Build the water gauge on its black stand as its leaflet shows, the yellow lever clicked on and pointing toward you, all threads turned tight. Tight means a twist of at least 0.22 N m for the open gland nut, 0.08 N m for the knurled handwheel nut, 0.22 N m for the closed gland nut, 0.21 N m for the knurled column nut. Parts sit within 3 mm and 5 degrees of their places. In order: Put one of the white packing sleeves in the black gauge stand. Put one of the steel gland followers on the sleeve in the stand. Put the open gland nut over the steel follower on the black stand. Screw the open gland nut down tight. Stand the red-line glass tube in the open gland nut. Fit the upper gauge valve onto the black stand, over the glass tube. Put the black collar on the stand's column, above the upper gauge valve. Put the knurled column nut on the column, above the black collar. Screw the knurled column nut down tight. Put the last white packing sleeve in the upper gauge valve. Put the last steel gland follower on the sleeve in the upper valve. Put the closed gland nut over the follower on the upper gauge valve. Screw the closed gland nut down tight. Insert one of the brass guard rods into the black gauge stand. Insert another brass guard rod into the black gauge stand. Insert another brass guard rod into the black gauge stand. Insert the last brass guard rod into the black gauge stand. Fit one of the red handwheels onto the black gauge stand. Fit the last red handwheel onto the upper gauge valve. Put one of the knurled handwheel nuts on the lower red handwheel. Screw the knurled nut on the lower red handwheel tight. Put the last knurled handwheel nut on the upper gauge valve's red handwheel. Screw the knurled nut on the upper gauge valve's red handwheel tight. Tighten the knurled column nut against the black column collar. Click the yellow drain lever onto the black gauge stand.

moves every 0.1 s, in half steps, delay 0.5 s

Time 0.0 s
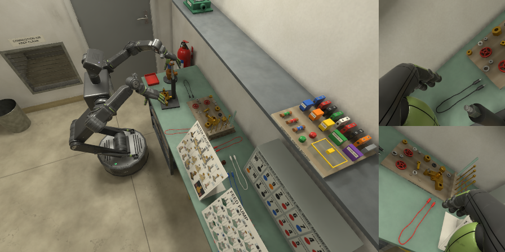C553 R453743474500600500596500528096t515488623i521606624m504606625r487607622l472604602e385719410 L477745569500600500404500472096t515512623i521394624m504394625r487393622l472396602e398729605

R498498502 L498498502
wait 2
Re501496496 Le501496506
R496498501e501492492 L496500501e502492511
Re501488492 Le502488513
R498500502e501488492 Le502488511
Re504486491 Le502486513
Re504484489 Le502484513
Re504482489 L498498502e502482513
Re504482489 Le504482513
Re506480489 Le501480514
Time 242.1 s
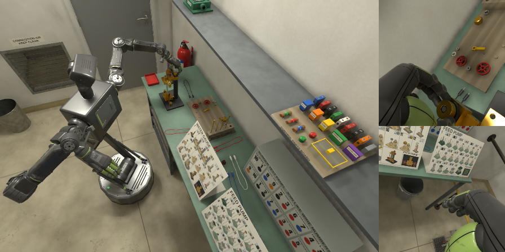C553 R412731351500600499596500471096t515488623i521606624m504606625r487607622l472604602e334718317 L484756565500600500400500506020t514472624i524438625m506437625r490460563l479461557e385706575

hold
Lm499517491r499499498l500499498
L501498496500504500500
L500498498500510500500
L500498498500514500500
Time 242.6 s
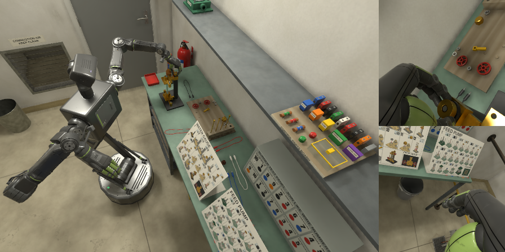C553 R412731351500600499596500471096t515488623i521606624m504606625r487607622l472604602e334718317 L484755565500600500400500506019t515472624i523438625m506438625r491460559l479460554e385706575

L500498498500516500500r500498499l500499499
L500498498500516500500
L501498496500516500500
L501498496500516502500
L501498496500516502500
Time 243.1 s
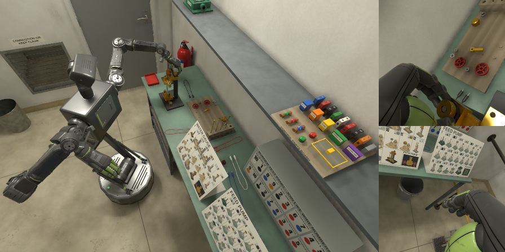C553 R412731351500600499596500471096t515488623i521606624m504606625r487607622l472604602e334718317 L484755565500600500401500512019t515472624i523437625m504438625r490459557l479459551e385707575

L499498496500516500500t500466486m501515493
L499498496500516500500
L499498496500518500500
L499498494500518500500t497466485i498520492
L499498494500516502500
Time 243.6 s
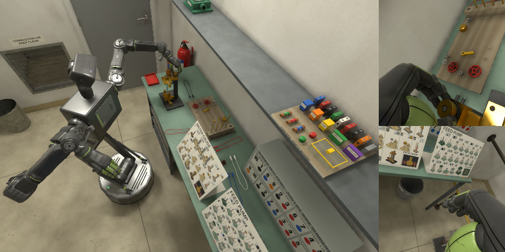C553 R412731351500600499596500471096t515488623i521606624m504606625r487607622l472604602e334718317 L484755565500600500404500527019t518472624i523437625m504439625r490457556l478458551e387709576

L499498494498516502500
L499498494498514500500t495467486
hold
Lt493467486
L498498491500502502500
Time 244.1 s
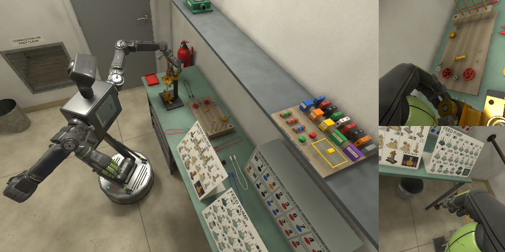C553 R412731351500600499596500471096t515488623i521606624m504606625r487607622l472604602e334718317 L484755566500600500409500540018t520472624i525437625m504440625r490457556l478458551e388712576

hold
hold
hold
Lt495482495i497510497m501507497
Lt501500500i500501500m500501500
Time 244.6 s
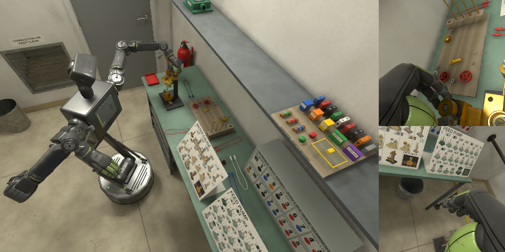C553 R413731351500600499596500471096t515488623i521606624m504606625r487607622l472604602e334718317 L484755566501600500411501545018t519472624i525437625m504441625r490457556l478458551e389713576

Lt500502500i500498500m500498500
Lt501503500i501496500m500496500
Lt499507500i500491500m500489500r500501502l500501501
Lt498506500i499492500m501488500r500503503l501502505
Lt497503500i499495500m502491500r500502506l500501504
Lt498500500m502497500r500501504l501502504
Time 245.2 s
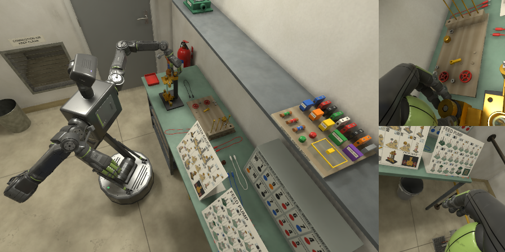C553 R413731351500600499596500471096t515488623i521606624m504606625r487607622l472604602e335718317 L484755565500600500411500546021t519474625i525437626m504440625r490457556l478458551e389713576

L500498500t498498500r500500503l500501504
Lr500500502l501501504
Li499500500r500500502l500499503
Lr500500502l501500502
Lr500500502l500500501
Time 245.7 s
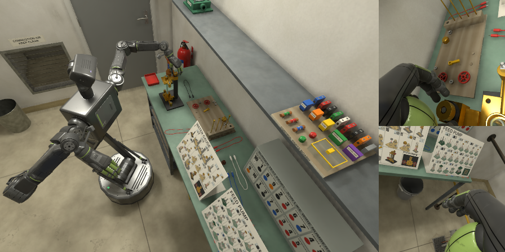C553 R412731351500600499596500471096t515488623i521606624m504606625r487607622l472604602e334718317 L484756565500600500411500546037t516480624i524428625m506427625r490460561l478460555e389713576

L500498500500486500500r500500502
L500500500502462500500r500500502
L498498500502446500500
L498496498500440500500
L498496498500454498500
L501498496500478498500
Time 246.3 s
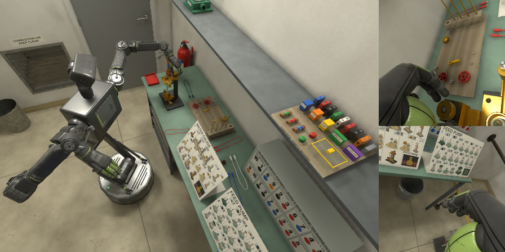C553 R412731351500600499596500471096t515488623i521606624m504606625r487607622l472604602e334718317 L484755565500600500411500545035t515478624i523428625m506428625r490460565l479461559e389712576

L500498498
hold
hold
hold
Lt500495500i500505500m500504500
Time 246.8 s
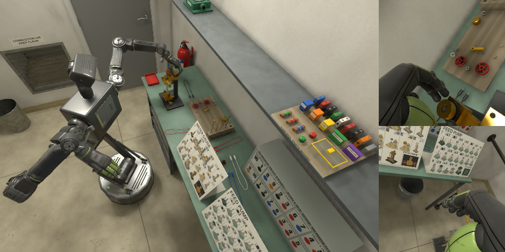C553 R412731351500600499596500471096t515488623i521606624m504606625r487607622l472604602e334718317 L484755565500600500400500504035t515478624i523428625m506428625r490460566l478461559e385705574

hold
Lt500495500i500505500m500504500
Lt500495500i500505500m500504500
Lt500501500i500505500m500504500
Lt500501500i500505500m500504500
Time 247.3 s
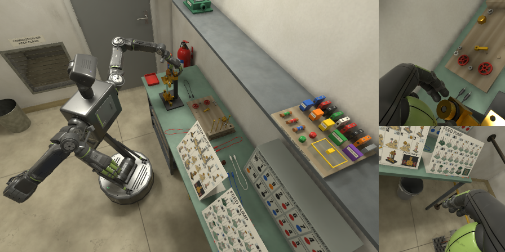C553 R412731351500600499596500471096t515488623i521606624m504606625r487607622l472604602e334718317 L484755565500600500400500503034t515478624i523429625m506428625r490460566l478461559e384705574

Li500501500m500504501
Lm500505500
Lm500502500
Lt501484496i499508498m500505497r500500499l500500499
Lt503471490i498515495m500511494r500500497l501500497
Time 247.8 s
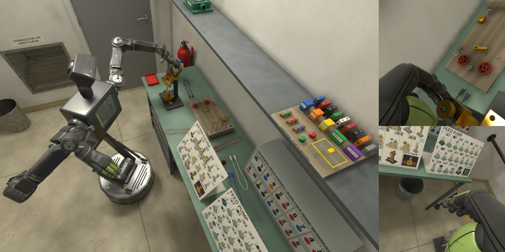C553 R412731351500600499596500471096t515488623i521606624m504606625r487607622l472604602e334718317 L484755565500600500400500503024t515475625i524436626m506435625r490460566l478461559e384705574

Lt504462484i497519492m499516491
Lt503471490i498515495m499513494r500500497l501499497
Lt502472490r500500497l501499497
Lt502475492i499513496m501511495
Lr500500497l500500498
Lt502472489i497515494m500513494r500500497l500500498
